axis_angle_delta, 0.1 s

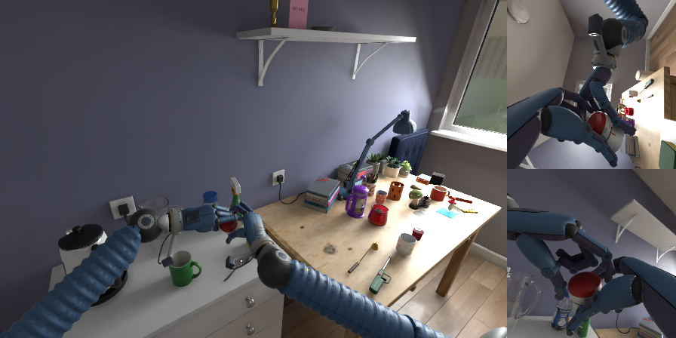R 640 -323 303, 85 15 -50, 51 -45 73, 69, tips 14 -6 142, 23 77 143, 6 77 141, -9 36 57. L 630 -304 324, 26 -77 -58, 58 61 -54, 54, tips 15 7 141, 15 -90 142, 7 -34 80, -8 -32 70. Camera 74 -53 799, 77 -48 -43, -53 -85 0

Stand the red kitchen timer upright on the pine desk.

right position: 0.0 0.0 0.0; gripper: 5.3; thumb: 0.1 1.6 0.4; index: -0.1 -1.1 -0.3; middle: 0.0 -1.0 -0.2; ring: 0.0 -0.1 0.1
left position: 0.4 -0.7 -0.2; rotation: -0.92 -0.22 0.33 2.1; gripper: 5.5; thumb: 0.0 0.0 0.0; index: 0.0 0.0 0.0; middle: 0.0 0.0 0.0; ring: 0.0 0.0 0.0
